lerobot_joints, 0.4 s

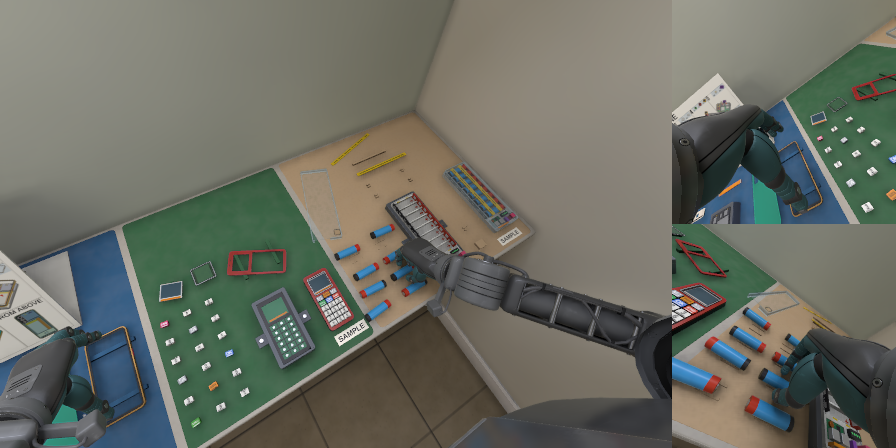R joints -42 42 -13 133 -11 -51 52, 294 -257 841, 5 0 -100, 100 -4 5, 15, tips 15 26 125, 15 67 126, 7 44 74, -10 40 66. L joints -31 46 9 142 26 -71 32, 368 313 980, 0 1 -100, -100 0 0, 96, tips 15 12 123, 21 -106 124, 4 -106 125, -13 -107 122. Torso joints 452. Base. Camera 184 50 1499, 39 -30 -87, -51 -86 7
{"right_j1.pos": -42.0, "right_j2.pos": 42.0, "right_j3.pos": -12.8, "right_j4.pos": 133.1, "right_j5.pos": -10.8, "right_j6.pos": -50.5, "right_j7.pos": 51.8, "right_grip.pos": 15, "right_thumb_x.pos": 14.5, "right_thumb_y.pos": 26.1, "right_thumb_z.pos": 124.5, "right_index_x.pos": 14.9, "right_index_y.pos": 67.5, "right_index_z.pos": 125.8, "right_middle_x.pos": 6.7, "right_middle_y.pos": 43.9, "right_middle_z.pos": 73.9, "right_ring_x.pos": -9.9, "right_ring_y.pos": 40.3, "right_ring_z.pos": 66.0, "left_j1.pos": -30.7, "left_j2.pos": 46.2, "left_j3.pos": 9.0, "left_j4.pos": 141.9, "left_j5.pos": 25.8, "left_j6.pos": -70.7, "left_j7.pos": 31.9, "left_grip.pos": 100, "left_thumb_x.pos": 15.0, "left_thumb_y.pos": 12.0, "left_thumb_z.pos": 123.1, "left_index_x.pos": 21.1, "left_index_y.pos": -105.6, "left_index_z.pos": 124.2, "left_middle_x.pos": 4.0, "left_middle_y.pos": -106.2, "left_middle_z.pos": 125.3, "left_ring_x.pos": -12.6, "left_ring_y.pos": -106.9, "left_ring_z.pos": 121.5, "t1.pos": 452.1, "forward.pos": 0.0, "left.pos": 0.0, "turn_left.pos": 0.0}

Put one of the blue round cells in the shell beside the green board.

{"right_j1.pos": -41.6, "right_j2.pos": 42.2, "right_j3.pos": -13.4, "right_j4.pos": 132.5, "right_j5.pos": -11.2, "right_j6.pos": -50.1, "right_j7.pos": 52.4, "right_grip.pos": 16, "right_thumb_x.pos": 14.6, "right_thumb_y.pos": 25.9, "right_thumb_z.pos": 124.6, "right_index_x.pos": 14.8, "right_index_y.pos": 67.7, "right_index_z.pos": 125.8, "right_middle_x.pos": 6.6, "right_middle_y.pos": 43.9, "right_middle_z.pos": 73.8, "right_ring_x.pos": -10.0, "right_ring_y.pos": 40.5, "right_ring_z.pos": 65.7, "left_j1.pos": -30.6, "left_j2.pos": 46.2, "left_j3.pos": 9.1, "left_j4.pos": 141.9, "left_j5.pos": 25.9, "left_j6.pos": -70.9, "left_j7.pos": 31.9, "left_grip.pos": 100, "left_thumb_x.pos": 15.0, "left_thumb_y.pos": 12.0, "left_thumb_z.pos": 123.1, "left_index_x.pos": 21.1, "left_index_y.pos": -105.6, "left_index_z.pos": 124.2, "left_middle_x.pos": 4.0, "left_middle_y.pos": -106.2, "left_middle_z.pos": 125.3, "left_ring_x.pos": -12.6, "left_ring_y.pos": -106.9, "left_ring_z.pos": 121.5, "t1.pos": 451.3, "forward.pos": 0.0, "left.pos": -0.2, "turn_left.pos": 0.0}
